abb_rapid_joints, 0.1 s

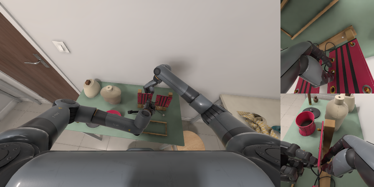R joints 36 29 -39 87 73 -86 -15, 502 -68 977, -49 -9 -87, 34 89 -29, 0, tips 16 38 123, 24 52 125, 6 45 65, -13 42 57. L joints 46 31 -99 107 -13 -63 -59, 462 -68 972, 97 -20 -12, 18 30 94, 5, tips 17 -31 123, 25 -62 125, 6 -44 75, -13 -40 67. Torso joints 832. Head 0 56. Camera 122 0 1575, 56 0 -83, 0 -100 0
T_ROB_R: MoveAbsJ [35.7,29.1,-39.1,86.7,73.1,-85.5,-14.8], vmax, fine, tool0;
T_ROB_R: g_MoveTo 0.0;
T_ROB_R: Set_thumb [15.6,38.4,123.4];
T_ROB_R: Set_index [23.9,51.7,125.2];
T_ROB_R: Set_middle [5.6,45.1,64.9];
T_ROB_R: Set_ring [-13.4,41.8,57.5];
T_ROB_L: MoveAbsJ [45.9,30.7,-99.5,106.7,-13.1,-63.3,-58.6], vmax, fine, tool0;
T_ROB_L: g_MoveTo 4.8;
T_ROB_L: Set_thumb [16.5,-31.3,123.4];
T_ROB_L: Set_index [24.8,-61.6,124.9];
T_ROB_L: Set_middle [5.6,-43.7,74.8];
T_ROB_L: Set_ring [-13.1,-40.4,66.9];
Set_torso [831.5];
Set_head [-0.1,55.7];

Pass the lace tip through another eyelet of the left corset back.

T_ROB_R: Set_thumb [17.2,45.5,121.5];
T_ROB_R: Set_index [22.9,44.1,122.3];
T_ROB_R: Set_middle [5.6,45.1,64.8];
T_ROB_R: Set_ring [-13.3,41.8,57.4];
T_ROB_L: MoveAbsJ [45.0,31.4,-100.2,108.6,-14.4,-64.7,-58.4], vmax, fine, tool0;
T_ROB_L: g_MoveTo 5.0;
T_ROB_L: Set_thumb [16.7,-31.5,123.3];
T_ROB_L: Set_index [25.0,-62.2,124.3];
T_ROB_L: Set_middle [5.6,-43.8,74.3];
T_ROB_L: Set_ring [-13.2,-40.4,66.5];
